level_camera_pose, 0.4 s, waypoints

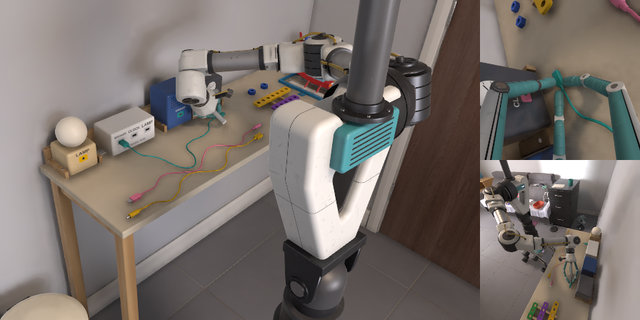R -8 818 1385, 26 67 69, -23 74 -63, 13, tips 0 -14 200, 12 5 199, -11 5 199. Base. Camera 831, 5 58 81, 100 -8 0
R498705596526567569477574437013t500500500i500500500m500500500 B500500500

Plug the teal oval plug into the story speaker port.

R498705596526567569477574437014t500485500i483495496m516494496
